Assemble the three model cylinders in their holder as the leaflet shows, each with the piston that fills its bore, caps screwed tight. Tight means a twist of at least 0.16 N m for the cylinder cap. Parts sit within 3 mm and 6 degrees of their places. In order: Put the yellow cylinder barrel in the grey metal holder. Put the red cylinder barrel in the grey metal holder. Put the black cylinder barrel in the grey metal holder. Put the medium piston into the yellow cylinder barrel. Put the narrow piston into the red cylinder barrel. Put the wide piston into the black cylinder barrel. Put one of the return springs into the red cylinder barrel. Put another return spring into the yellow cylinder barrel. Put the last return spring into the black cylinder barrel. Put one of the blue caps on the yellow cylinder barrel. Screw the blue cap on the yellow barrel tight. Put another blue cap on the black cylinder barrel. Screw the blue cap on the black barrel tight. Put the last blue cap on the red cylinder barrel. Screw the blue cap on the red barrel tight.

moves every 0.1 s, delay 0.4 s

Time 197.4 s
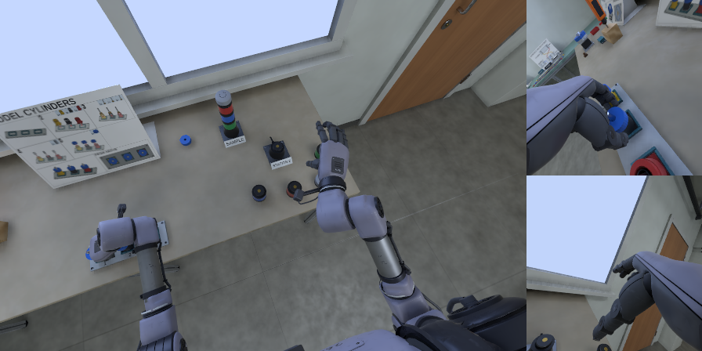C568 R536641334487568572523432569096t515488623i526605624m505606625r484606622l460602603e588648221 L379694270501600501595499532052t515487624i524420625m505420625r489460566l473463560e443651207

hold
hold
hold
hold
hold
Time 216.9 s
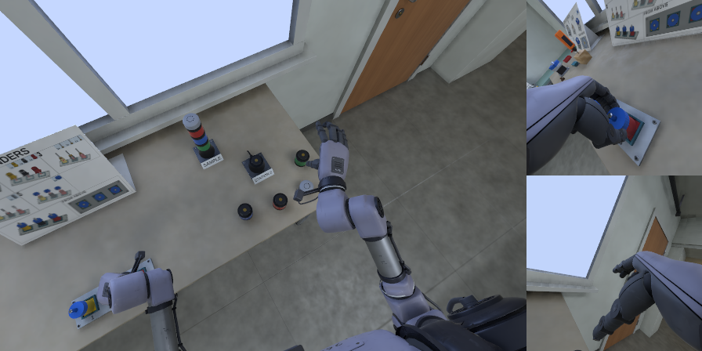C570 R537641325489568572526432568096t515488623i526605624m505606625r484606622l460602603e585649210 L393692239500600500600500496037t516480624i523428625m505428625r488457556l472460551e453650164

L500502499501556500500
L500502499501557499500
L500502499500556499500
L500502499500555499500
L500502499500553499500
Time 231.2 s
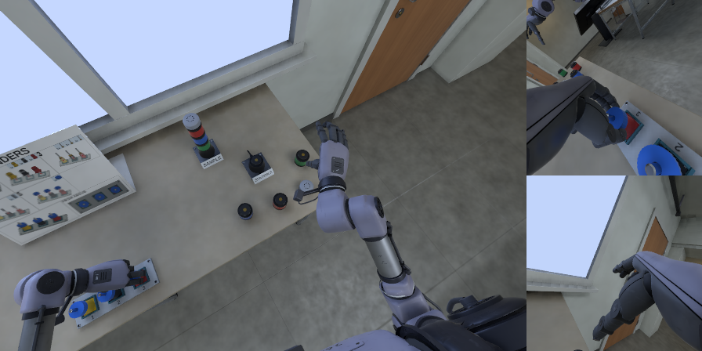C570 R537641325489568572526432568096t515488623i526605624m505606625r484606622l460602603e585649210 L393693238500600500401500485037t515479624i523428625m505427625r488457556l472460551e396627165

L501500501500474500500i500499500m500499500
L500500500500458500500t501500500i500499500m500499500
L499500499500448500500t500501500i500498500m500498500
L500500499500447501500t500505500i501494500m500494500r500501502l500501502
L501500501501449500500t500505500i501493500r500502506l500501504
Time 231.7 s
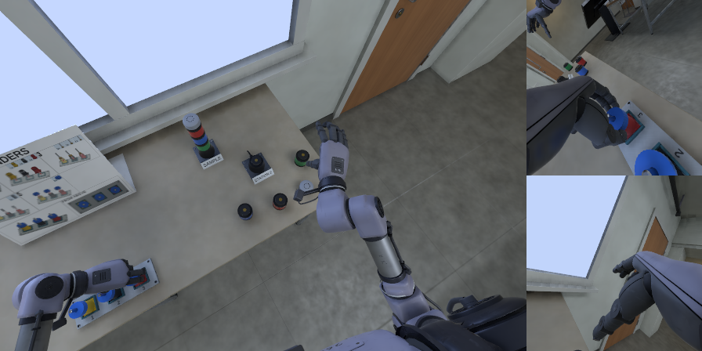C570 R537641325489568572526432568096t515488623i526605624m505606625r484606622l460602603e585649210 L393693239500600500404500472041t515482624i523427625m505426625r488457556l472460551e394625162

L502499501502450500500r500503507l500501504
L502499501502451500500t500501500i500498500r500502507l500501505
L502500501501450501500l500501504
L501500501500449501500i500501500r500500503l500501504
L500500501500446501500
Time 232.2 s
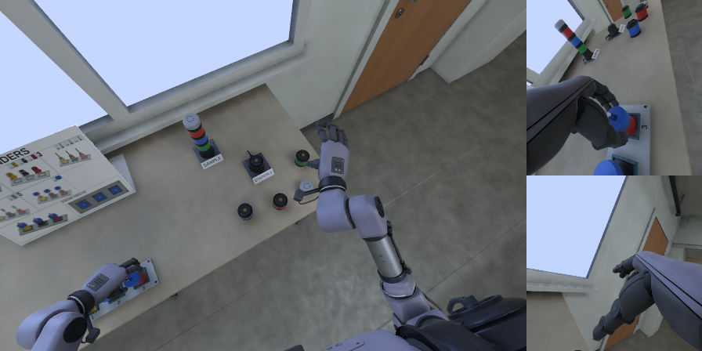C570 R537641325489568572526432568096t515488623i526605624m505606625r484606622l460602603e585649210 L393693239500600499462499408051t515486624i523420625m505420625r488458560l473461554e391610146

L499500501500445501500
L500500501500446501500
L499500500500446501500
L499500500499446501500
L500501500499446501500
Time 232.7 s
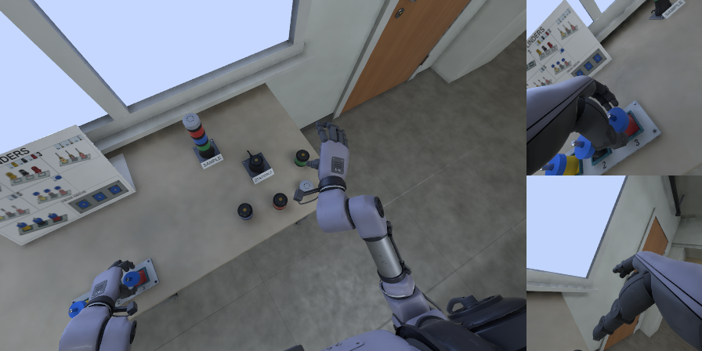C570 R537641325489568572526432568096t515488623i526605624m505606625r484606622l460602603e585649210 L393693239501600500549499413052t515487624i524419625m505420625r489460566l473462559e420629138

L500500501499447501500
L500500500498447501500
L500500500498447500500
L500500501499462500500
L500499501499481500500
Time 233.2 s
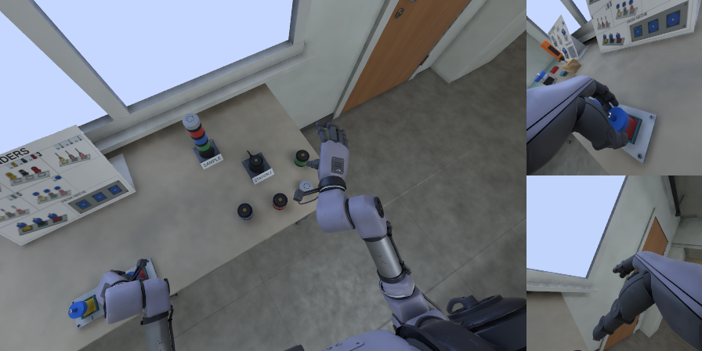C570 R537641325490568572526432568096t515488623i526605624m505606625r484606622l460602603e585649210 L393693239501600501599499490052t515487624i524420625m505420625r489460566l473462559e450648158

hold
hold
L500501500499501500500t500499500i500501500
L500501499499502500500t500496500i500504500m500504500
Lt500495500i500505500m500505500
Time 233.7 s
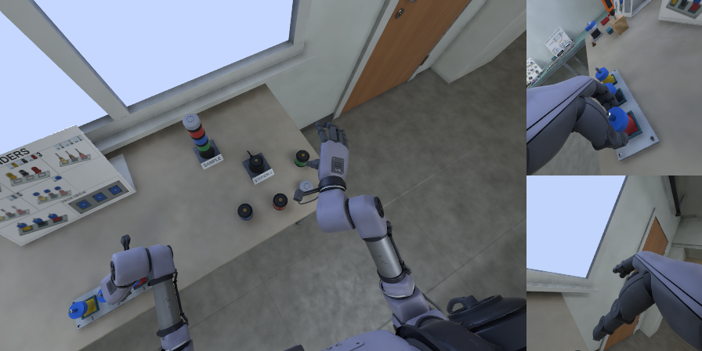C569 R537641325489568572526432568096t515488623i526605624m505606625r484606622l460602603e585649210 L393693239500600501586499550052t515487624i524420625m505420625r489460566l473462559e452653179

L500500500500502500500t500495500i500505500m500505500
L500500501500506500500t500496500i500505500m500505500
L500500500500512500500t500496500i500505500m500505500
L500501500500527500500t500496500i500505500m500499500
L500501500500542500500i500501500m500501500
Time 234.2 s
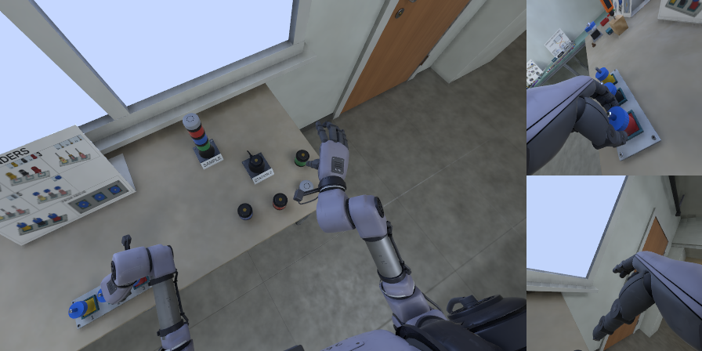C570 R537641325489568572526432568096t515488623i526605624m505606625r484606622l460602603e585649210 L393693239500600500587500549045t515483624i523423625m505423625r489460566l473462559e453653179

L501501499500552500500t501487497i500504499m500505498r500500498l500500498
L501501499501553500500t501480495i499508498m500510497r500500497
L500501499501552500500t501479495i499509498m500510497l500500497
L500501499501553500500t500479495i499511498m500511497r500500497
L499500499501554500500i499510498r500500497l500500498
